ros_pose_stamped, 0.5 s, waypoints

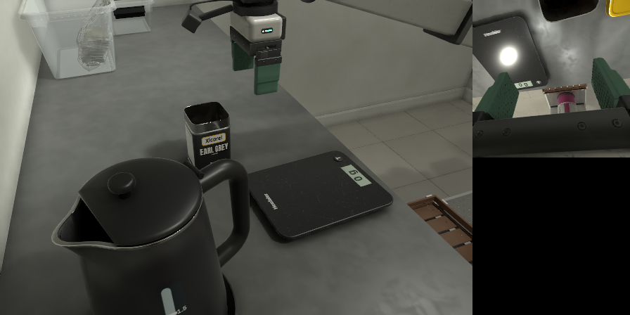R 1009 -10 191, 0 0 -100, 0 -100 0, 94. Camera 1237 542 448, -27 -76 -59, -94 34 -1
pose: {position: {x: 1.0093, y: -0.0101, z: 0.1906}, orientation: {x: -1.000, y: 0.000, z: -0.001, w: 0.001}}
gripper: {position: 0.0940}

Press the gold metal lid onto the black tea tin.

pose: {position: {x: 1.0057, y: -0.1441, z: 0.1286}, orientation: {x: -1.000, y: -0.004, z: -0.001, w: 0.001}}
